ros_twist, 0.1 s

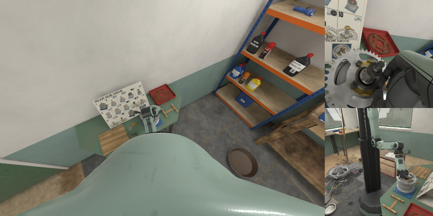R 551 47 141, -8 3 -100, 92 -39 -9, 0, tips 22 42 130, 24 68 132, 8 52 90, -13 48 79. Base. Head -3 58. Camera 98 -4 992, 53 -3 -85, -5 -100 0

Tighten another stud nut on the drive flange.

twist: {linear: {x: -0.005, y: 0.001, z: 0.000}, angular: {x: 0.00, y: -0.01, z: -0.50}}
gripper: {position: 0.000}
thumb: {thumb_x: 0.004, thumb_y: 0.021, thumb_z: -0.020}
index: {index_x: 0.006, index_y: 0.009, index_z: -0.024}
middle: {middle_x: 0.000, middle_y: 0.000, middle_z: 0.000}
ring: {ring_x: 0.000, ring_y: 0.000, ring_z: -0.011}
cmd_vel: {linear: {x: 0.000, y: 0.000}, angular: {z: 0.00}}
head: {pan: 0.00, tilt: 0.00}
